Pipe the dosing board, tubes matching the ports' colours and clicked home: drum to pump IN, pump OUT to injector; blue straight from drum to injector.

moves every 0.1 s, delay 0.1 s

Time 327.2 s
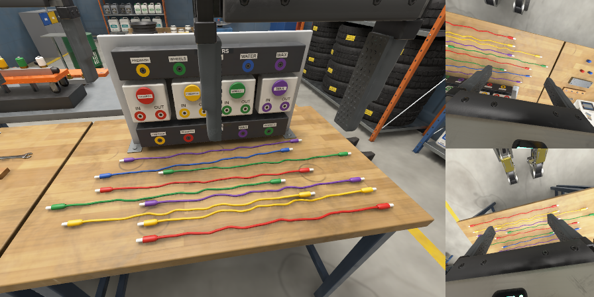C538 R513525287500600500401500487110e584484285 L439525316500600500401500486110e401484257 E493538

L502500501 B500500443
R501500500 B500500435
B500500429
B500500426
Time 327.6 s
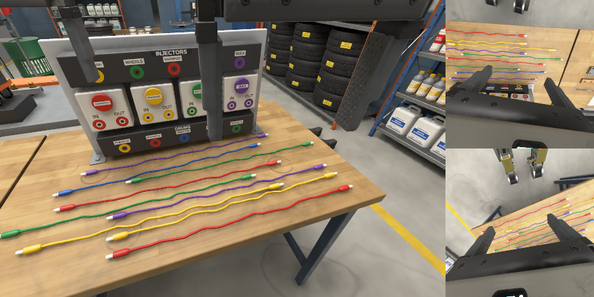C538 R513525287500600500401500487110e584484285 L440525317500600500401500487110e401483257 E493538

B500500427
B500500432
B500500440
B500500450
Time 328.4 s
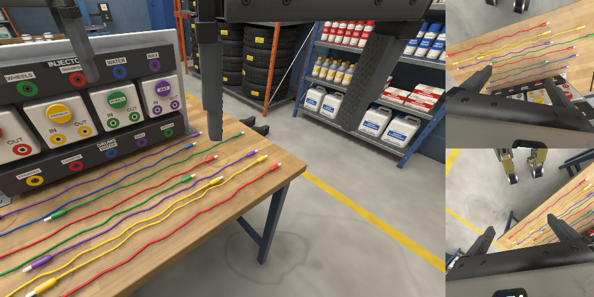C538 R513525287500600500401500487110e584484285 L440525316500600500401500486110e401483257 E492538

B526500501
B541500501
B552500501
B557500500
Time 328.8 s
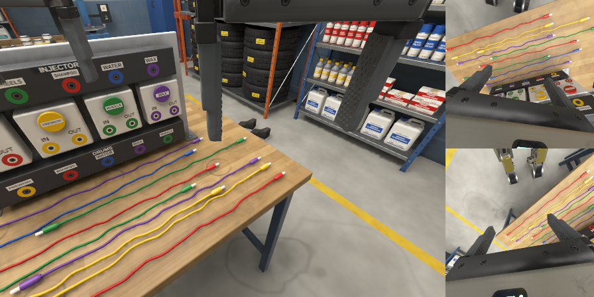C538 R513525287500600500401500487110e584484285 L439525316500600500401500486110e401484257 E492538

B556500500
B549500500
B537500500
B522500500
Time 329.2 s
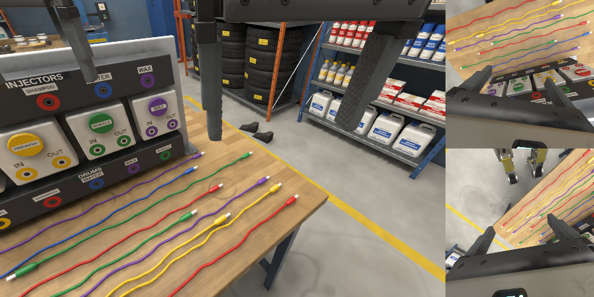C539 R513525287500600500401500487110e584484285 L439525316500600500401500486110e401483256 E493538

B507500503
B499500511
B498500525
R499500500 B500500539
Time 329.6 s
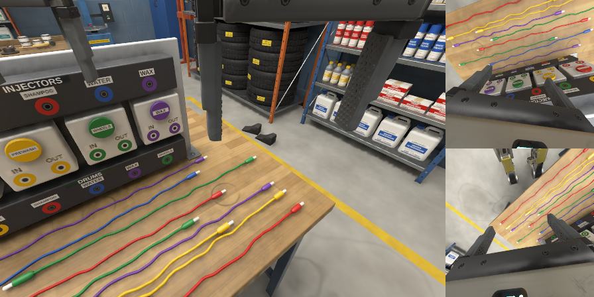C538 R513525287500600500401500487110e584484286 L439525316500600500401500486110e401484257 E492538

L498501501 B500500552
B500500562
R499500499 B500500570
L500500499 B501500574
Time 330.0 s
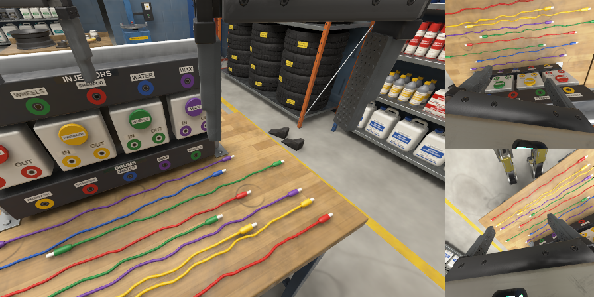C538 R513525287500600500401500487110e584484286 L439525316500600500401500486110e401484257 E492538

B501500574
B500500571
B500500565
B500500557
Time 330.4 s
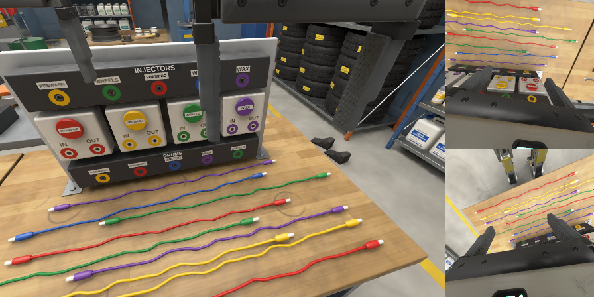C538 R513525287500600500401500487110e584484286 L439525316500600500401500487110e401484256 E493538

B500500545
B500500532
L501499500 B500500517
R501500500
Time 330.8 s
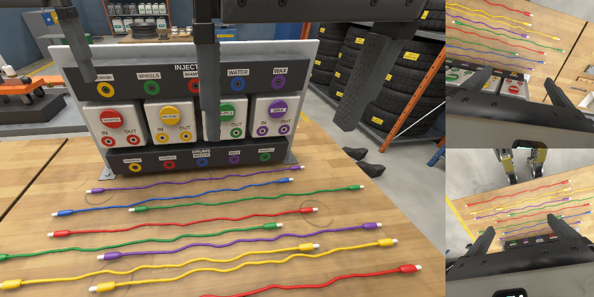C538 R513525287500600500401500487110e584484286 L439525316500600500401500486110e401484256 E493538

L502500501
R501500500
hold
L499500500
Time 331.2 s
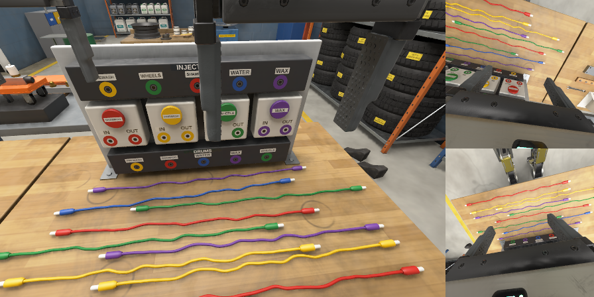C538 R513525287500600500401500487110e584484285 L439525316500600500401500487110e401484257 E493538

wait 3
R500498500 L500498500
R500493500e500493500 L500493500e500493500
R500485500e500484500 L500485500e500484500
R500478500e500478500 L500478500e500478500
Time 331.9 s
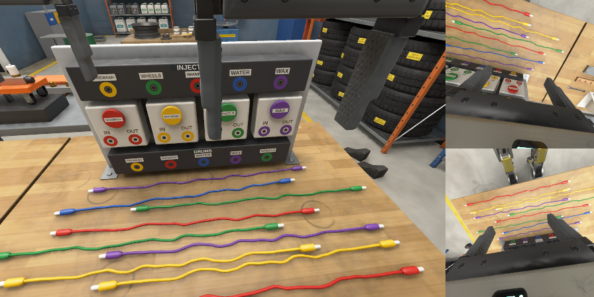C538 R513525287500600500401500487110e584483285 L439525316500600500401500486110e401482257 E493538

R500473500e499477499 L500473500e501477500
R500474500e499478499 L500474500e501478500
R500478500e500479500 L500478500e501479500
R500480500e500480500 L500480500e500479500
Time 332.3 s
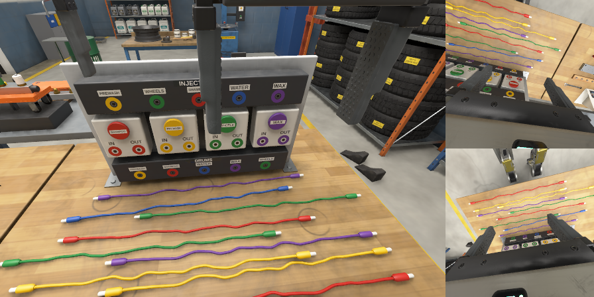C538 R513523287500600500401500487110e584483285 L439523316500600500401500487110e402482257 E493538

R500481500e500480501 L500481500e500480500
R500481500e500480500 L500481500e500480500
R500481500e500480500 L500481500e500480500
R500483500e501480501 L500483500e499481500
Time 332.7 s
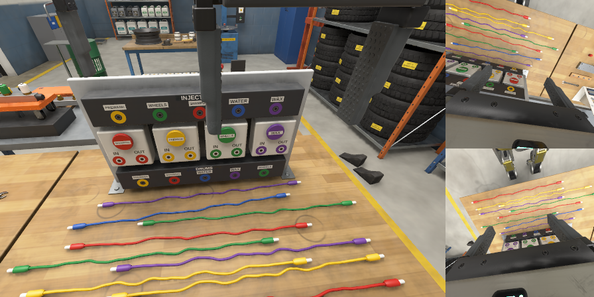C538 R513523287500600500401500487110e584483285 L439523316500600500401500487110e402482257 E493538

R500489500e501484501 L500488500e498484500
L500496500
hold
hold
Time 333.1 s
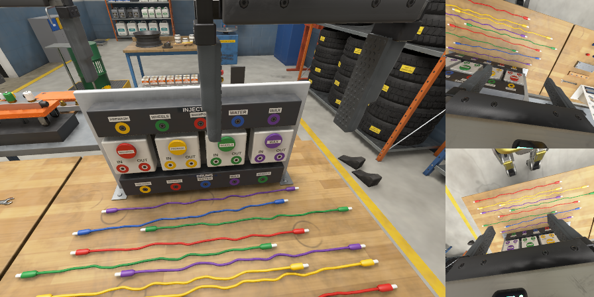C538 R513526287500600500401500487110e584484286 L439525316500600500401500486110e401484257 E493538

hold
hold
hold
R501502505501501500500
R503508513502504500500
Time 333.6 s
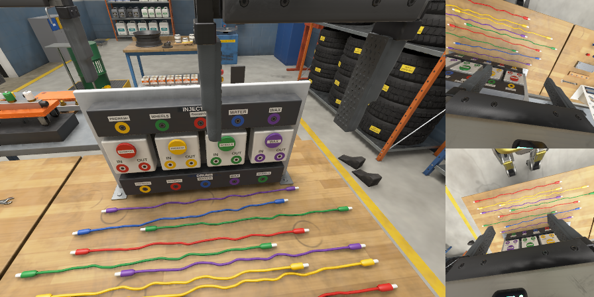C538 R513525287500600500401500487110e584484286 L439525316500600500401500486110e401484257 E493538

R506516522504507501500
R510523531505509501500
R514530539507511500500e513521511
R518538544508512499500e514526513
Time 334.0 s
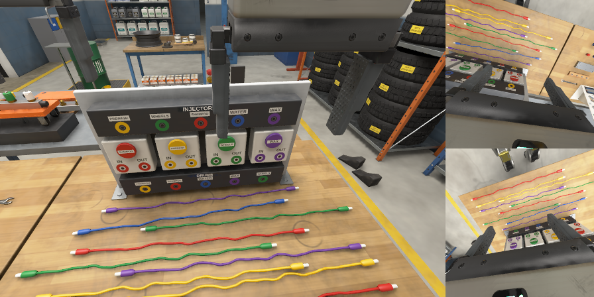C538 R516533298499600506400499498110e588490289 L439525316500600500401500487110e401483257 E493538

R522544545509513499500e517529510
R527549544510513499500e519531507
R530552541511512498500e520533505
R532555535511511497500e521532502
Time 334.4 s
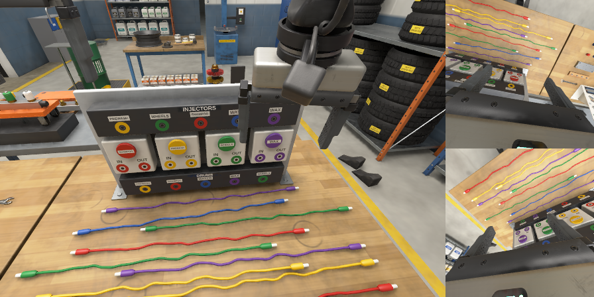C538 R526553317503598519401500517110e596504292 L439525316500600500401500486110e401484257 E493538

R533555528510510497500e519533500
R533553521510508497500e521531496
R531549514509505498500e519530493
R527544507508504498500e517527492
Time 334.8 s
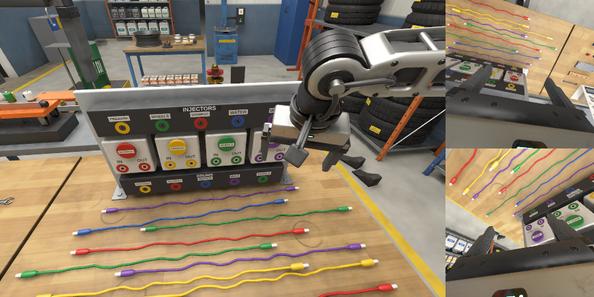C538 R539573327510595531404501529110e602514292 L439525316500600500401500487110e401484257 E493538

R523538502506503498500
R518531500505501498500
R514524498504500499500
R509516497503501500500
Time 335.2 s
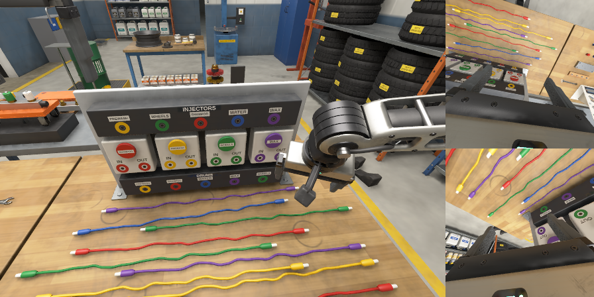C538 R549591329514591540405501532110e610525288 L439525316500600500401500486110e401484257 E493538

R505509498
hold
hold
R500500500
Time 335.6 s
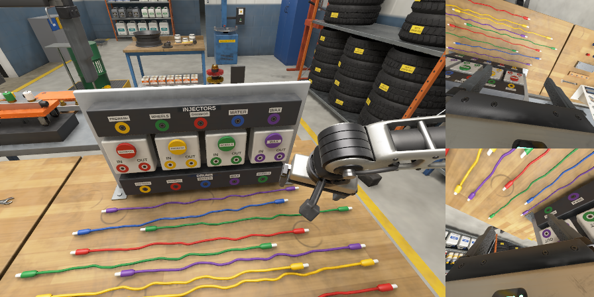C538 R551595328514590541406500533110e611526287 L439525316500600500401500486110e401484257 E493538

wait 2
L498503501500499501500
L494512503500497503500
L488524505500494505500e492511506
L482536506501492507500e487518508
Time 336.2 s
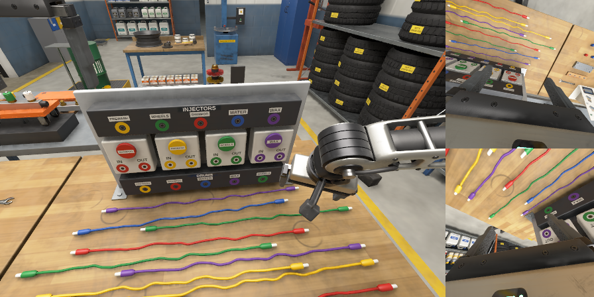C538 R551595328514590541406500533110e610526287 L437530317496600500402496482110e400486258 E493538

L478547506502490509500e484523509
L477554505504489511500e483528509
L477559504506488511500e482532508
L478562501508489510500e481534505
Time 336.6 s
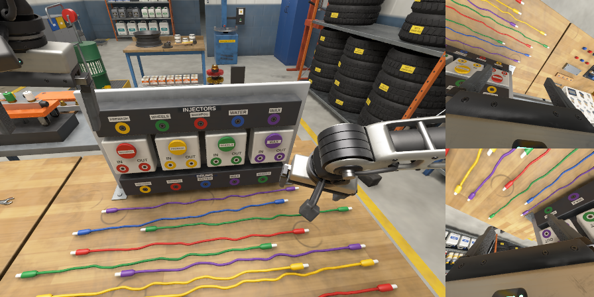C538 R551595328514590541406500533110e611526287 L427553320481598503407483466110e393497261 E493538

L481561498510490509500e480536502
L486558495512492507500e480538499
L492553492513493504500e482536496
L498546490514494501500e483533492
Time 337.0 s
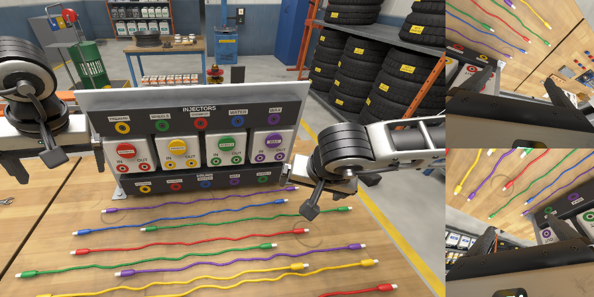C538 R551595328514590541406500533110e611526287 L421575318471595514414480453110e386509262 E493538

L502539489514495498500e486530490
L505531488513496496500e489525489
L507524489510497496500e491521491
L508517491508498496500e494516493
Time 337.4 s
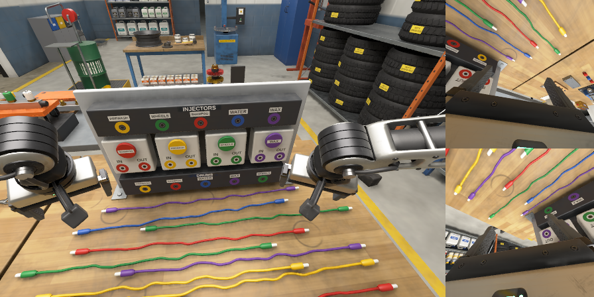C538 R551594328514590541406500533110e611526287 L423592313472591531417494444110e380524258 E493538

L506510493506499497500e496511494
L503505496503500498500
hold
hold
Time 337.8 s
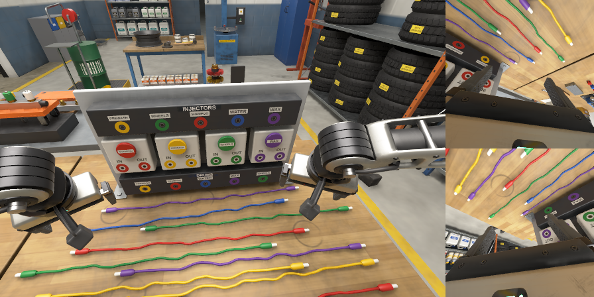C538 R551594328514590541406500533110e611526287 L425594311475590536418500443110e378527256 E493538

hold
E503503
E515515
E529529
E533533
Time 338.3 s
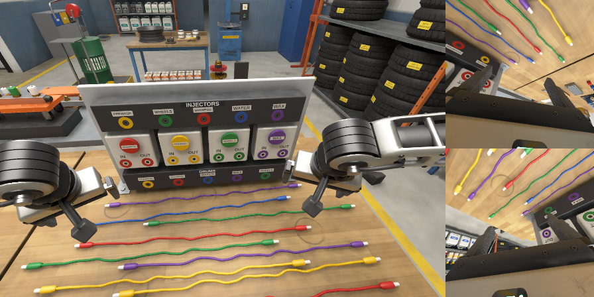C541 R556593326516590540407500538110e613525282 L429593315477590537415500447110e380525262 E495541

hold
hold
hold
hold
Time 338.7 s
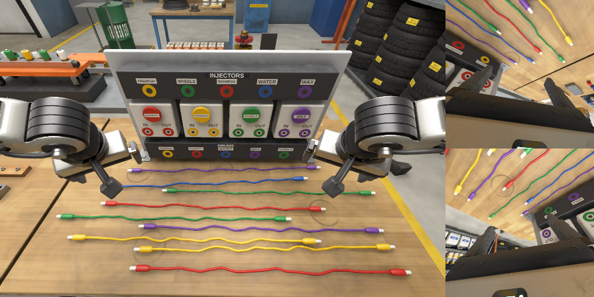C546 R564591322520590539411500545110e617523273 L436591321480590539411500454110e383524273 E500546

hold
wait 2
R501503500501505499500
R501506499502510499500
R501509499502513499500
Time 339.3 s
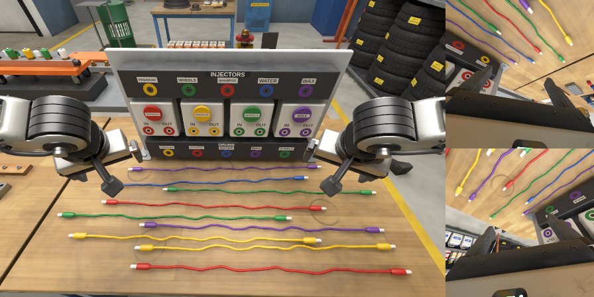C546 R564593322523589539414500552110e616524275 L436591321480590539411500454110e383524273 E500546

R502510499502515499500
R502512499502516499500
R502513498502517499496
R503515498501518499500
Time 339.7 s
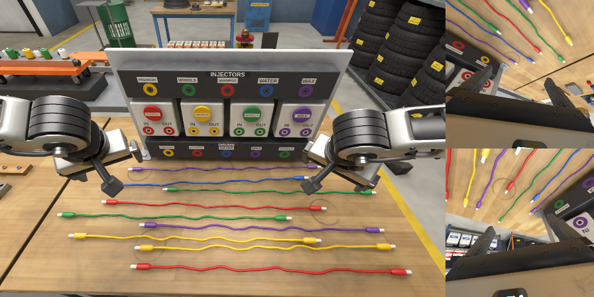C546 R565598321533588535429499570110e612527281 L436591321480590539411500454110e383524273 E500546

R503515498501519499463
R503515499501519499500
R503514499501519498460
R503515498501519498461
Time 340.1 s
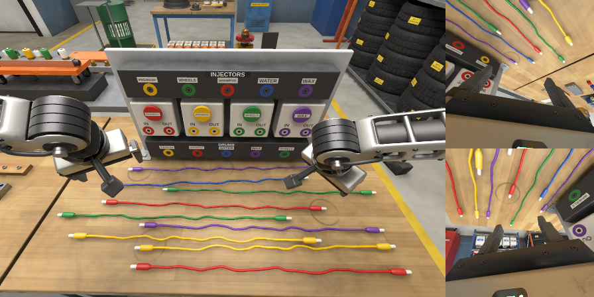C546 R566603320542587526448499585058e608530285 L436591321480590539411500454110e383524273 E500546

R503517498501519499483
R504521498500520499500
R504525498500519499500
R503528498500518499500
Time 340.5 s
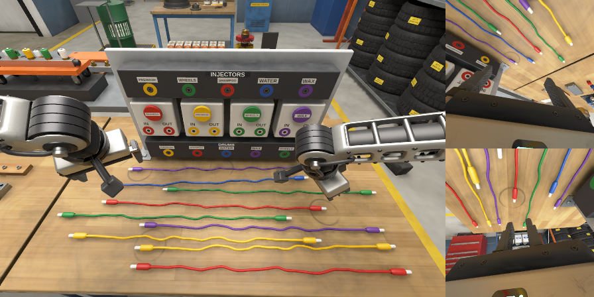C546 R568613320550586512478499598026e602537290 L436591321480590539411500454110e383524273 E500546

R502529499500517499500
R501526500500514499500
R501521500500511499500
R500514499500507500500
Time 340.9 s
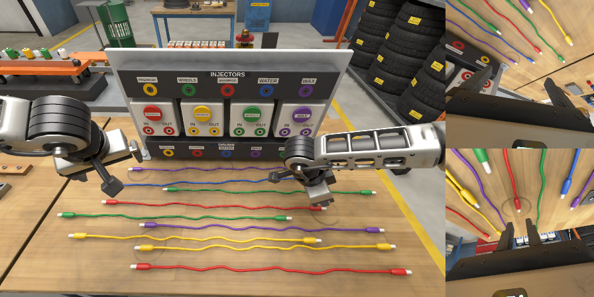C546 R569624319553585500500500600026e597544292 L436591321480590539411500454110e383524273 E500546

R500508500500503500500
R500503501500501500500
R500501500
hold
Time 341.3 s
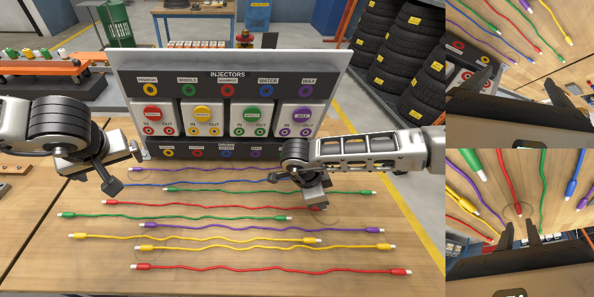C546 R568626319553585498503500600026e597546292 L436591321480590539411500454110e383524273 E500546

hold
R501509500
R502519501500499500500
R502522501e493507502
R501518501e494505502
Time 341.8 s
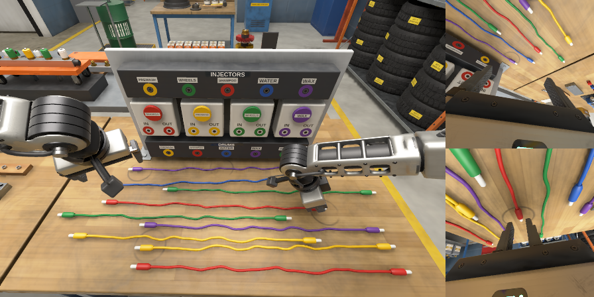C546 R569633319553585499502500600026e595548293 L436592321480590539411500454110e383524273 E500546

R500515500e495507501
R500513500
R499508500
hold
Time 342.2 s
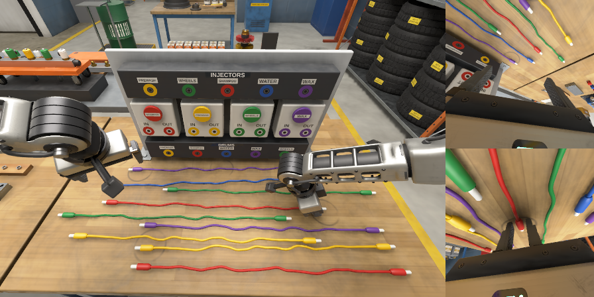C546 R569638320553585499502500600026e593551293 L436592321480590539411500454110e383524273 E500546

hold
R500501500499500501474
hold
R500501499500500500500
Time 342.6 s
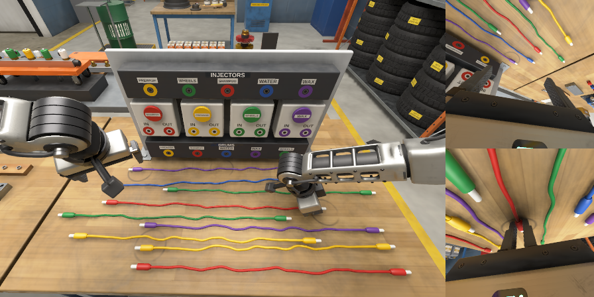C546 R569638320553585498502501600013e593551293 L436592321480590539411500454110e383524273 E500546

hold
hold
hold
R511497499
R522493499
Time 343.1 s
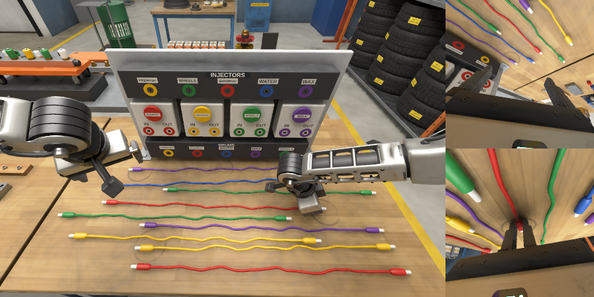C546 R569638320553585499502500600013e594550292 L436592321480590539411500454110e383524273 E500546

R533493500
R538497500
R541499500
R540500499
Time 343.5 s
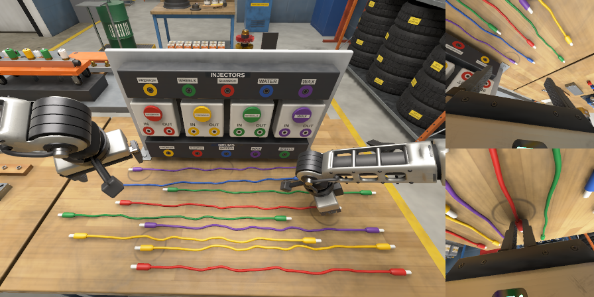C546 R584636320553585499502500600013e604547286 L436592321480590539411500454110e383524273 E500546

R533503499
R524506499500500499512
R513505500
hold
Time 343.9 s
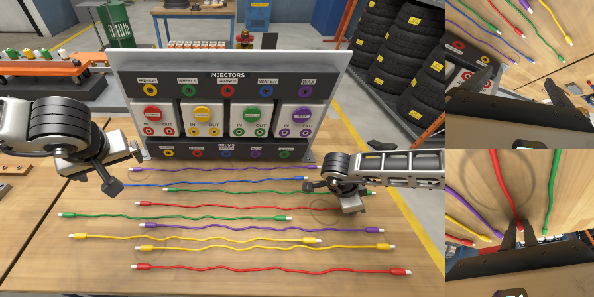C546 R596637319554584498502500600025e609546282 L436592321480590539411500454110e383524273 E500546

hold
R499499500
R499492500
R500485500
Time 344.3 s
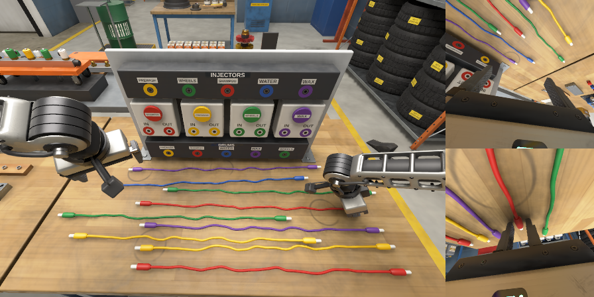C546 R597637319554584499502500600025e609546282 L436592321480590539411500454110e383524273 E500546

R500483500
R500485500
R500491500
hold
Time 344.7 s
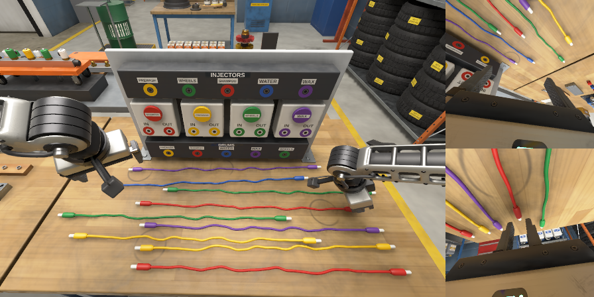C546 R597630319554584499502500600025e611542280 L436592321480590539411500454110e383524273 E500546

hold
hold
R492495508500499500500
R482490518
R473489526500498500500 L500500500
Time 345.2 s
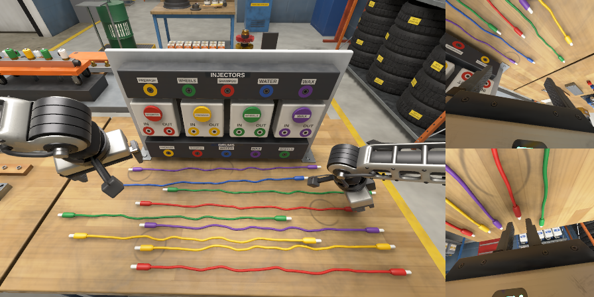C546 R594629322554584499501500600025e609542283 L436592321480590539411500454110e383524273 E500546

R468492529500498501500
R465495531500498501500
R464497530500498500500
R464499525500498500500
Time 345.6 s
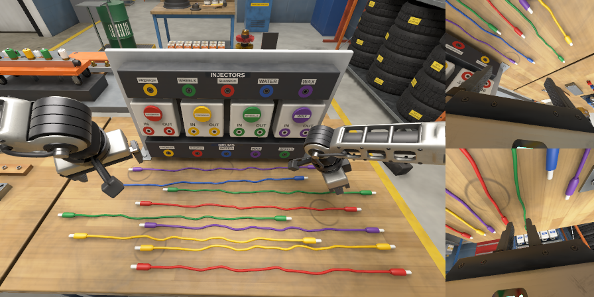C546 R581626334553585500499500600025e596544293 L436592321480590539411500454110e383524273 E500546

R467501520500498500500
R472503514500498501500
R477503510501498501500
R485502506501499500500
